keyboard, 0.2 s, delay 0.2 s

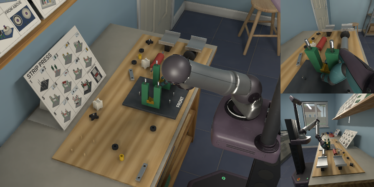R 104 1181 1434, -64 72 28, 39 0 92, 37, tips 15 21 124, 21 73 126, 4 73 125, -13 73 122, -27 75 109. Base. Camera 1237, 0 66 75, 100 0 0

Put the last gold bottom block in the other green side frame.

> r11 s1 x1
